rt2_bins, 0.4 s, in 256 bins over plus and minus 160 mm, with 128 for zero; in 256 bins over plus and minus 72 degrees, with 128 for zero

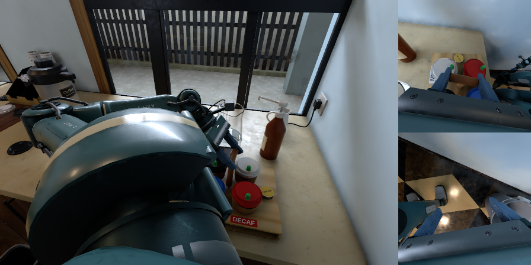R 91 -360 488, 0 -1 -100, 2 -100 1, 110. L 291 416 1039, 51 -50 -70, -70 -71 0, 59. Base. Head 70 36. Camera 59 82 1419, 28 76 -59, 94 -34 0

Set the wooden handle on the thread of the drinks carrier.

0 128 128 128 128 128 128 0 128 128 125 128 128 128 139 128 128 128 128 128
